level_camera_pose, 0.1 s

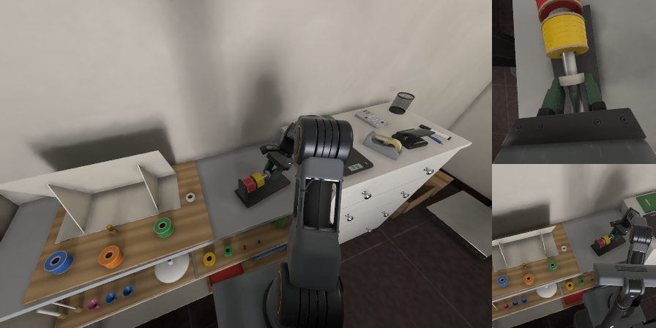R 104 585 528, -44 85 -29, -54 0 84, 35. Base. Camera 658, 0 71 71, 100 0 0
R526646382456585471446500584035 B500500500

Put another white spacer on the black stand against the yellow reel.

R521646379456585470446501584033
